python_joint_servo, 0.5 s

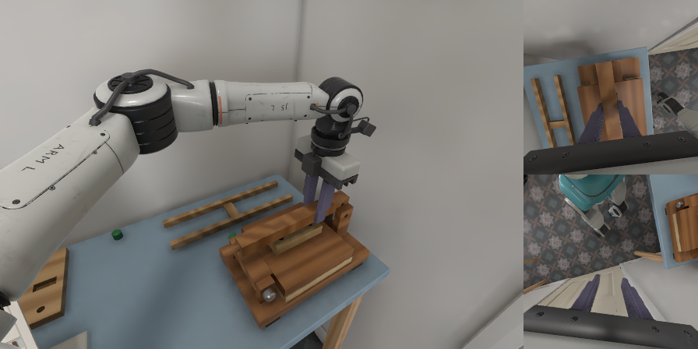R joints 138 60 -101 116 -55 106 -65, 330 -266 327, 0 0 -100, 83 56 0, 50. L joints 101 19 -100 68 -81 88 17, 566 126 150, 2 4 -100, -52 -85 -5, 31. Torso joints 362. Base. Camera 148 41 530, 73 38 -56, 47 -89 0
right.servo_j([2.402, 1.051, -1.768, 2.029, -0.964, 1.856, -1.138])
right.gripper.move(0.050)
left.servo_j([1.755, 0.336, -1.749, 1.195, -1.412, 1.544, 0.295])
left.gripper.move(0.031)
torso.move(0.362)
base.move(0.000, 0.000, 0.000)

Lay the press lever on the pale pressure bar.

right.servo_j([2.402, 1.052, -1.768, 2.030, -0.964, 1.857, -1.138])
left.servo_j([1.734, 0.351, -1.737, 1.181, -1.392, 1.534, 0.267])
left.gripper.move(0.000)
